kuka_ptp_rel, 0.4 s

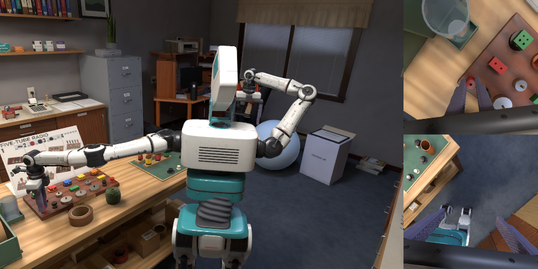R joints 148 35 -108 102 -42 98 -117, 341 -149 406, 0 0 -100, 0 -100 0, 128. L joints 97 124 -105 43 -86 81 -159, -77 805 56, 0 0 -100, 98 20 0, 22. Torso joints 381. Base. Camera -1086 44 884, 93 3 -37, 5 -100 5

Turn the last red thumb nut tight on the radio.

L: PTP_REL {A1 -0.05, A2 -0.12, A3 -0.12, A4 -0.17, A5 0.17, A6 -0.02, A7 -2.83}
L: GRIP(31.7)
